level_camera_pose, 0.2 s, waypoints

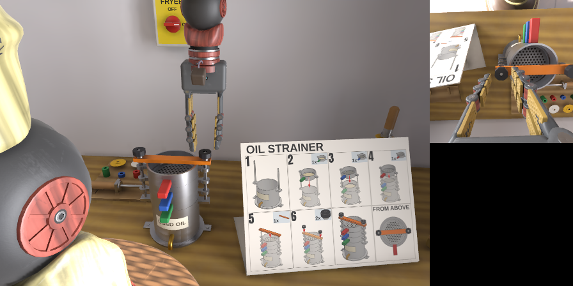R -22 269 563, 0 100 0, -100 0 5, 42. Camera 1301, 0 44 90, 100 0 0
R495567391500600500400500505042

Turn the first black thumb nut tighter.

R495572391501600499400501501042
